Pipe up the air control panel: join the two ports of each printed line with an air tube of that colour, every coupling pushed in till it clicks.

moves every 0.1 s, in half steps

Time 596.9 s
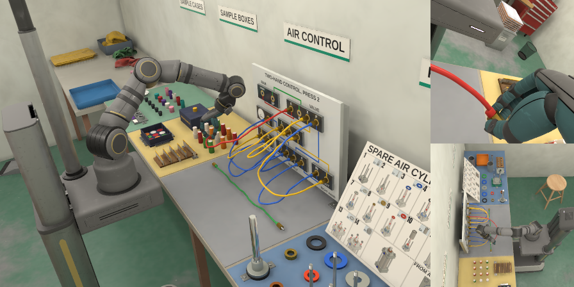C528 R472673603495600492404498529008t513529604i517550605m504549605e428602587

R497362496524542499500
R499362496524542499500
R506366499526542499500
R528380506528546496500
R554400515527548494500
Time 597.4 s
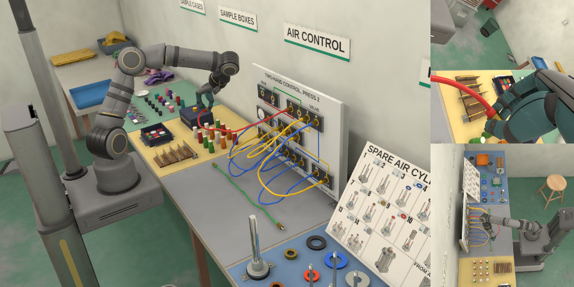C528 R472648603497599510416492553008t513529604i517550605m504549605e421588575

R585434527525546493500
R609468534523542491500
R621494542520538490500
R626510545518538490500
R622518546514538491500
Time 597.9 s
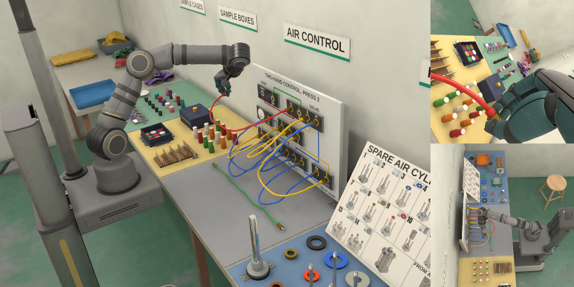C528 R493638611509596526436485576008t513529604i517550605m504549605e430593574

R616524547512538491500
R599524544509534492500
R579522536507530492500
R550516524
hold
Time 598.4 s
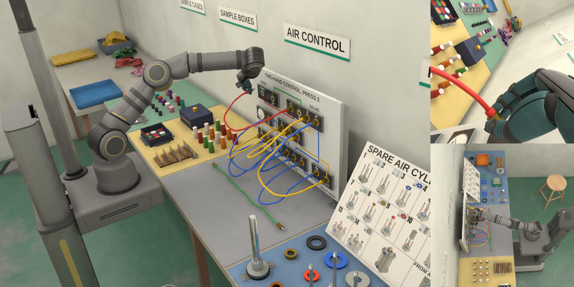C528 R512642619519594528454483587008t513529604i517550605m504549605e441603575

R509504504
hold
hold
hold
R506512499502496500500
R512524499502494500500t501516494i500489496m500493497
